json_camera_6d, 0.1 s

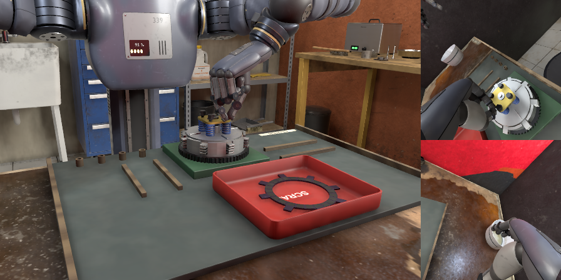R -340 -188 468, -2 95 31, 1 31 -95, 96, tips 15 -12 123, 21 106 124, 4 106 125, -13 107 122, -28 104 102. L 36 -49 670, 0 96 29, 96 -8 27, 0, tips 15 -46 121, 16 -56 125, 7 -45 63, -10 -43 56, -22 -42 51. Camera 268, 2 -95 -31
{"right": {"position": [-0.340, -0.188, 0.468], "rotation": [1.000, 0.012, 0.015, 0.011, 0.313, -0.950], "gripper": 0.096, "thumb": [0.015, -0.012, 0.123], "index": [0.021, 0.106, 0.124], "middle": [0.004, 0.106, 0.125], "ring": [-0.013, 0.107, 0.122], "little": [-0.028, 0.104, 0.102]}, "left": {"position": [0.036, -0.049, 0.670], "rotation": [-0.280, -0.277, 0.919, 0.960, -0.077, 0.269], "gripper": 0.000, "thumb": [0.015, -0.046, 0.121], "index": [0.016, -0.056, 0.125], "middle": [0.007, -0.045, 0.063], "ring": [-0.010, -0.043, 0.056], "little": [-0.022, -0.042, 0.051]}}

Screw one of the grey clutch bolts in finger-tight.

{"right": {"position": [-0.341, -0.190, 0.469], "rotation": [1.000, 0.011, 0.016, 0.011, 0.310, -0.951], "gripper": 0.096, "thumb": [0.015, -0.012, 0.123], "index": [0.021, 0.106, 0.124], "middle": [0.004, 0.106, 0.125], "ring": [-0.013, 0.107, 0.122], "little": [-0.028, 0.104, 0.102]}, "left": {"position": [0.030, -0.052, 0.680], "rotation": [0.004, -0.315, 0.949, 1.000, 0.015, 0.000], "gripper": 0.000, "thumb": [0.017, -0.051, 0.119], "index": [0.019, -0.044, 0.120], "middle": [0.007, -0.045, 0.063], "ring": [-0.011, -0.043, 0.056], "little": [-0.022, -0.042, 0.051]}}
